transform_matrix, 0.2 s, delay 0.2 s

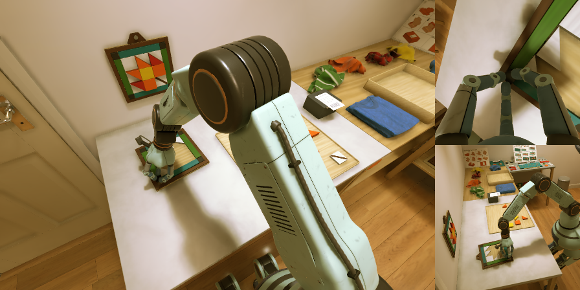R 472 211 46, -6 34 -94, 15 -93 -34, 14, tips 0 -12 145, 16 7 146, -14 5 146. Base. Camera 45 177 664, 58 -27 -77, -43 -90 0
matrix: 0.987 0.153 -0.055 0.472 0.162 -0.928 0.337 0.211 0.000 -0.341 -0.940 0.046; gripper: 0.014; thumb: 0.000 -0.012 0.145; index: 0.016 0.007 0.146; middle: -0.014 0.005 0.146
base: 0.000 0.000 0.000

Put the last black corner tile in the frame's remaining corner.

matrix: 0.987 0.152 -0.055 0.469 0.161 -0.928 0.337 0.213 0.000 -0.341 -0.940 0.042; gripper: 0.000; index: 0.009 0.006 0.143; middle: -0.007 0.004 0.143
